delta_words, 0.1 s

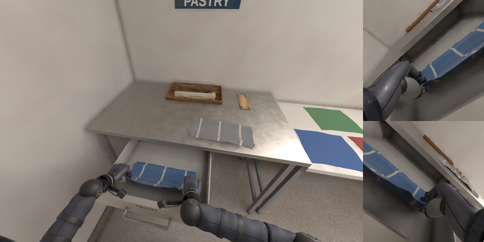R 29 672 301, 2 97 22, 8 -22 97, 0, tips 16 37 125, 23 52 126, 4 52 126, -13 47 122, -28 49 109. L -265 672 361, 6 97 22, -26 23 -94, 0, tips 15 -35 125, 20 -50 125, 3 -49 126, -12 -47 122, -28 -88 110. Base. Head 11 40. Camera 1450, 0 64 77, 100 0 0

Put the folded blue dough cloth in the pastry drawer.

R left 1 up 2 near 4 tipnear 1t503534485i496480491m501490495r500500500l500500500 L left 1 up 3 near 4 tipnear 1 tipleft 1t504468485i499517492m502510495l500499500 B500500500 E500500
